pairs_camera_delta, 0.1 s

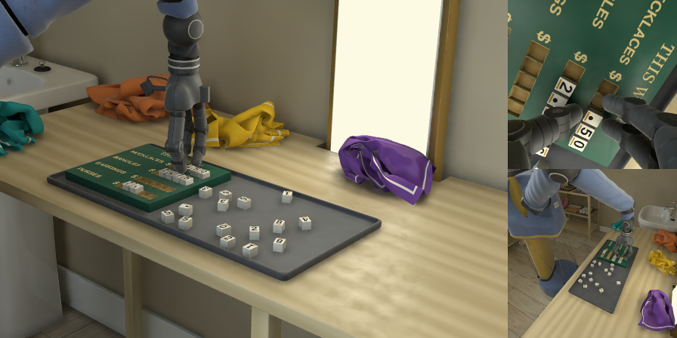R -135 -18 1657, -2 93 36, 27 -34 90, 22, tips 0 -23 177, 15 21 178, -15 22 179. Base. Camera 629, 2 -93 -36

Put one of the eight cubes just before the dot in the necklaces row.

position x=+0 y=-7 z=-3 grip=+1 thumb thumb_x=+0 thumb_y=+0 thumb_z=+0 index index_x=+0 index_y=+1 index_z=+0 middle middle_x=+0 middle_y=+0 middle_z=+0
